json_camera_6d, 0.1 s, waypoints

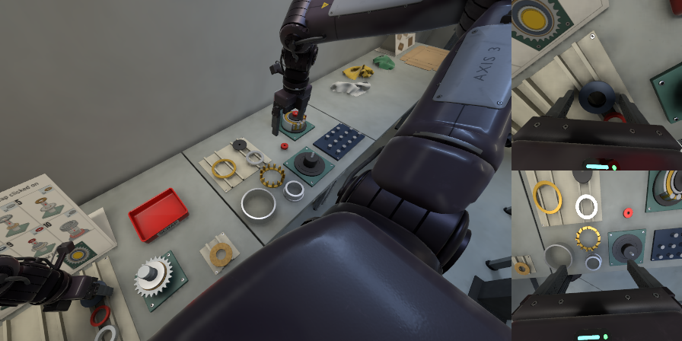R 107 -155 616, 0 62 79, 75 -52 41, 110. L -472 352 538, -1 62 79, 100 -5 5, 82. Base. Camera 672, 0 -61 -79
{"right": {"position": [0.107, -0.155, 0.616], "rotation": [-0.661, -0.592, 0.462, 0.751, -0.519, 0.409], "gripper": 0.110}, "left": {"position": [-0.472, 0.352, 0.538], "rotation": [-0.073, -0.786, 0.614, 0.997, -0.053, 0.050], "gripper": 0.082}, "base": [0.000, 0.000, 0.000]}

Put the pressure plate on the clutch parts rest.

{"right": {"position": [0.108, -0.154, 0.616], "rotation": [-0.660, -0.593, 0.461, 0.751, -0.519, 0.408], "gripper": 0.110}, "left": {"position": [-0.469, 0.338, 0.520], "rotation": [-0.082, -0.787, 0.612, 0.997, -0.061, 0.055], "gripper": 0.086}, "base": [0.001, 0.000, -0.001]}
